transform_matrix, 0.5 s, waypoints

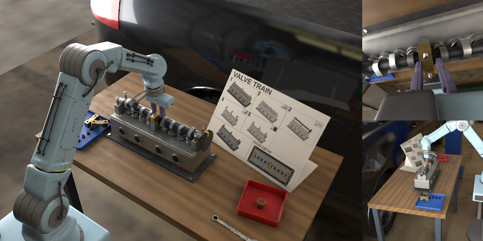R 600 29 178, 1 -1 -100, -1 -100 1, 25. Base. Camera -224 -666 1030, 63 44 -64, 57 -82 0
matrix: 1.000 -0.007 0.010 0.600 -0.007 -1.000 -0.011 0.029 0.010 0.011 -1.000 0.178; gripper: 0.025
base: 0.000 0.000 0.000

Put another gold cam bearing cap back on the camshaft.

matrix: 0.998 -0.068 0.010 0.597 -0.068 -0.998 -0.012 0.050 0.011 0.012 -1.000 0.217
